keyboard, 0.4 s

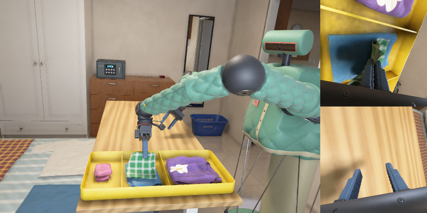R 67 467 1234, -56 73 -39, -76 -64 -13, 50. L -33 469 846, 8 82 -57, 12 -58 -81, 3. Base. Camera 546, 2 28 96, 100 -7 0

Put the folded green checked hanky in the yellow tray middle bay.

L> a1 f4 w5 k2
